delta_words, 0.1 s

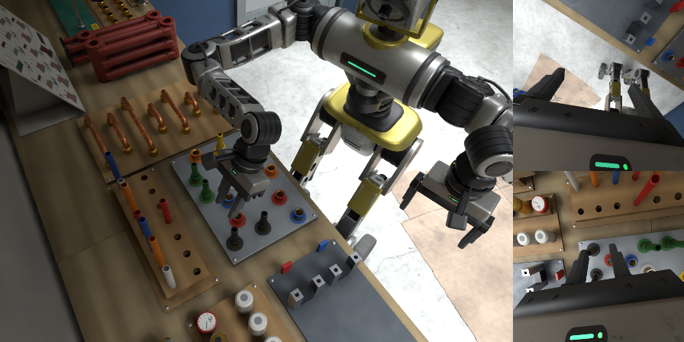R -36 727 442, -31 92 -24, -61 0 79, 36. L 357 639 361, 0 100 0, -75 0 66, 110. Base. Camera 1682, 3 81 59, 100 -4 0

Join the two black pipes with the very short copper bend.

R left 23 up 4 away 38 tipaway 2 ccw 9 tipright 2 B500500500
